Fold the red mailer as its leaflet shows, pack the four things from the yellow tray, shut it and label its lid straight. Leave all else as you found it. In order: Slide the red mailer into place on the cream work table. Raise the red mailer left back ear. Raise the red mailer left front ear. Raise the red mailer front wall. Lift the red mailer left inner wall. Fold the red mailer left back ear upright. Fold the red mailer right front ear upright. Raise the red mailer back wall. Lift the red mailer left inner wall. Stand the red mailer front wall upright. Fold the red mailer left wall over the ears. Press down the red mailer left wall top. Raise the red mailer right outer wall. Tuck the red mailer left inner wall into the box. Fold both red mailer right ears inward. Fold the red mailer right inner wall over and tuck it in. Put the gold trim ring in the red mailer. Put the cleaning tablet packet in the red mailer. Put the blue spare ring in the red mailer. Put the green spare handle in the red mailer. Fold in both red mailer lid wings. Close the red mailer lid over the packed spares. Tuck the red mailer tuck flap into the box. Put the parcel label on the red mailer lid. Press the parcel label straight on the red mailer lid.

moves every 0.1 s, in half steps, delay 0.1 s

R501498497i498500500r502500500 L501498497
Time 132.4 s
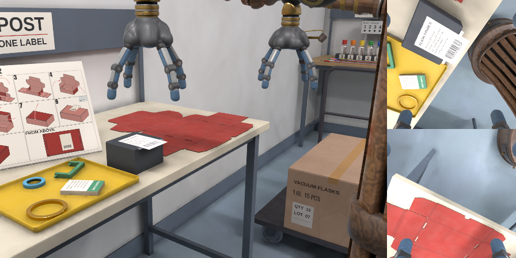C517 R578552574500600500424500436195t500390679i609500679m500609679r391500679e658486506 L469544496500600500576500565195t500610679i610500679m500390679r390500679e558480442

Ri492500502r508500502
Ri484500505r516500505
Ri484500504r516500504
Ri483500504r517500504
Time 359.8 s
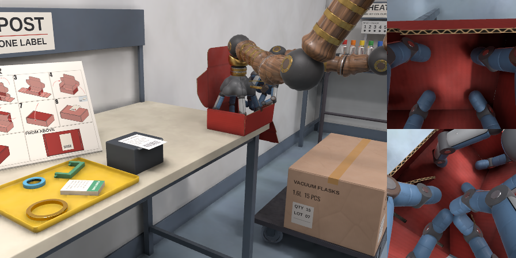C517 R556585619453564440418494558028t500469672i510500667m500516668r490500667e674537602 L539595595500600501514501401078t500548678i551501679m500451679r449501679e569531494

Rt500495503i506500504m500507504r494500504 Li497498501
R506498506i508500504m500508504r492500504 Lm499500499
R516496521504500503500t500494503i515500507m500513506r485500507 Lr501498501
R526494536506500503500t500493504i523500508m500518507r477500508 Lt500503500i496498500m501499500
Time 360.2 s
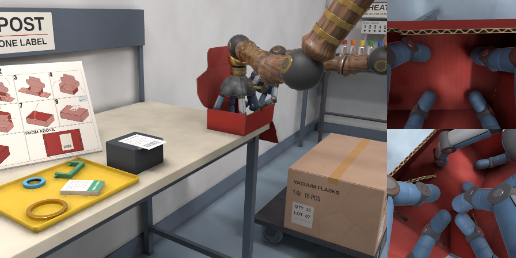C517 R557585621453565440418494557037t500465674i516500670m500522671r484500670e674537602 L539595595500600501515501401077t500549679i551500679m499451679r449500679e569531495

R533492544506500503500t500494504i523500508m500518507r477500508 Lr501498501
R539492554503500505500t500495504m500516506 Lr502497501
R545490562500500509500t500498502m501512504r492500502 Li496497500
R548488567498500513500m500505501e521488530 Li495497500
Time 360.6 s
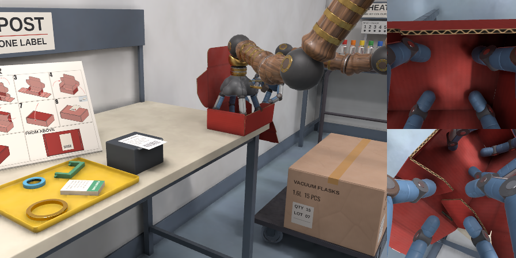C517 R565584632450564442419489557064t500458679i540500679m500542679r460500679e677537603 L539595595500600501515501401080t500550679i551501679m500450679r449500679e569531495

R550486566496498514500t500501499m500499499
R539490554497498511500m500497499 Lr503497501
R518494524
Li494497500
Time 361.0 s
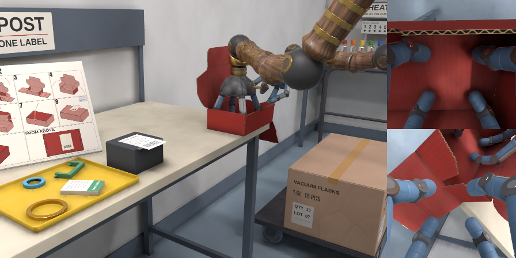C517 R574581645445558440420483557065t500458679i541500679m500543679r458500679e682535608 L540595595500600500515500401080t500551679i551500679m500450679r449500679e569531495

R497500495500500500500
R498500496 Lr503497500
Lr503497500
R511510496505506504500 Lt500500501
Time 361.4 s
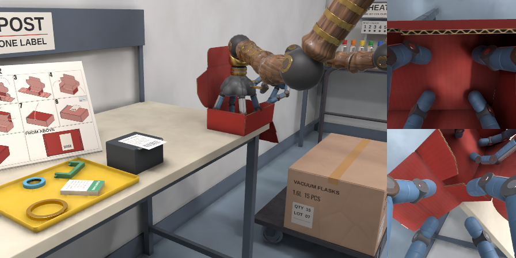C517 R574581644445558440420482557064t500458679i541500679m500542679r458500679e682535608 L539595595499600500515500401080t500551679i549499679m500450679r450500679e569531495

R532532492511516512500
R548546488514524517500 Li497499500r504497500
R551548488516526521500
R549550489518526520500 Li498499500
